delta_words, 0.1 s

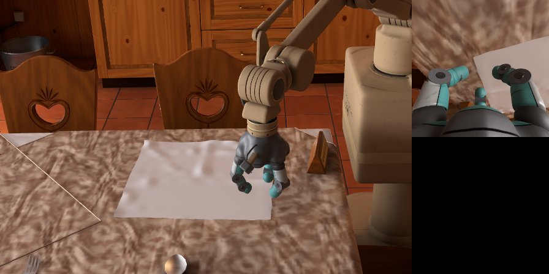R 78 751 1197, 0 100 0, -62 0 79, 47, tips 0 -34 120, 29 17 120, -29 17 120. Camera 1603, -2 47 88, 100 5 0

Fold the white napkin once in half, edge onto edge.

R down 9 near 1 tipaway 0 close 1t500501500i500500500m501499500
